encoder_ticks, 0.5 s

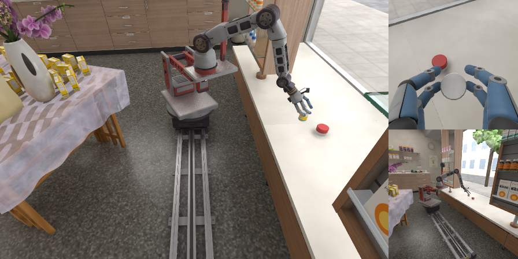R joints -34 59 102 1 -28 89, 919 409 190, 60 40 -69, 56 -83 1, 44, tips 18 -30 147, 18 30 147, -18 31 147, -18 -31 147. Torso joints 245. Base. Camera 1614 -688 1035, -69 30 -66, 44 90 -4
1656,2725,3208,2059,1728,3062,44,18,-30,147,18,30,147,-18,31,147,-18,-31,147,245,0,0,2048

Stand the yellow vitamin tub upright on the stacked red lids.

1612,2797,3065,2050,1774,3069,44,18,-30,146,18,30,147,-18,9,141,-18,-11,141,245,0,0,2048
